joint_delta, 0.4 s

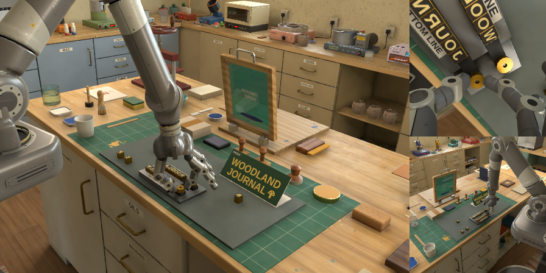R joints -2 39 -24 127 48 16 -25, 471 -170 51, 10 -10 -99, 69 -71 14, 18, tips 0 -22 176, 30 100 174, 0 19 178, -30 98 175. Torso joints 877. Base. Camera -332 -832 693, 74 53 -42, 59 -81 2

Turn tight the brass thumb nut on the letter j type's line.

R435520438493518531612485t500514495i500495502m500480491r500498501 B500500500
